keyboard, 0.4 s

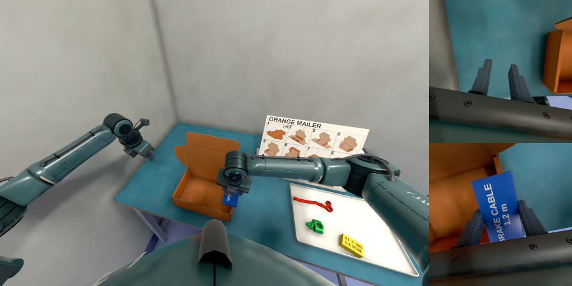R 71 508 292, 6 98 19, 95 0 -30, 54. L -281 456 417, 7 97 25, 86 7 -51, 28. Base. Head 0 42. Camera 629, 0 67 74, 100 0 0

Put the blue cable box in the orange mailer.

R> a50 f52 w25 q1 x2
